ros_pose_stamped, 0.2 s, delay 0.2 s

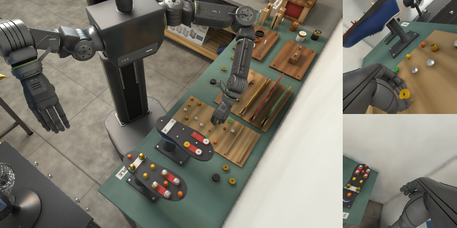R 434 -367 476, 0 0 -100, 100 0 0, 81, tips 13 -10 103, 18 89 104, 3 90 105, -11 90 102, -24 88 86. L 484 197 41, 0 0 -100, -37 93 0, 16, tips 12 -23 105, 20 -52 106, 5 -51 106, -8 -34 52, -18 -33 47. Base. Camera 891 -315 1015, -47 30 -83, 52 85 2
right_pose: {position: {x: 0.4340, y: -0.3672, z: 0.4762}, orientation: {x: -0.707, y: -0.707, z: 0.001, w: 0.001}}
right_gripper: {position: 0.0806}
right_thumb: {thumb_x: 0.0125, thumb_y: -0.0104, thumb_z: 0.1033}
right_index: {index_x: 0.0178, index_y: 0.0890, index_z: 0.1043}
right_middle: {middle_x: 0.0033, middle_y: 0.0896, middle_z: 0.1053}
right_ring: {ring_x: -0.0106, ring_y: 0.0899, ring_z: 0.1022}
right_little: {little_x: -0.0237, little_y: 0.0878, little_z: 0.0858}
left_pose: {position: {x: 0.4838, y: 0.1967, z: 0.0414}, orientation: {x: -0.190, y: 0.982, z: 0.000, w: 0.000}}
left_gripper: {position: 0.0155}
left_thumb: {thumb_x: 0.0124, thumb_y: -0.0229, thumb_z: 0.1049}
left_index: {index_x: 0.0204, index_y: -0.0516, index_z: 0.1060}
left_middle: {middle_x: 0.0051, middle_y: -0.0506, middle_z: 0.1058}
left_ring: {ring_x: -0.0083, ring_y: -0.0344, ring_z: 0.0518}
left_little: {little_x: -0.0183, little_y: -0.0331, little_z: 0.0473}
base: {forward: 0.0000, left: 0.0000, turn_left: 0.000}

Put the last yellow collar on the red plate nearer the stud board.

right_pose: {position: {x: 0.4335, y: -0.3674, z: 0.4763}, orientation: {x: -0.707, y: -0.707, z: 0.000, w: 0.002}}
left_pose: {position: {x: 0.4994, y: 0.1555, z: 0.1389}, orientation: {x: -0.191, y: 0.982, z: 0.000, w: 0.000}}
left_gripper: {position: 0.0005}
left_thumb: {thumb_x: 0.0126, thumb_y: -0.0282, thumb_z: 0.1039}
left_index: {index_x: 0.0199, index_y: -0.0492, index_z: 0.1055}
left_middle: {middle_x: 0.0050, middle_y: -0.0484, middle_z: 0.1051}
left_ring: {ring_x: -0.0083, ring_y: -0.0345, ring_z: 0.0516}
left_little: {little_x: -0.0181, little_y: -0.0331, little_z: 0.0472}
base: {forward: -0.0002, left: 0.0002, turn_left: 0.000}
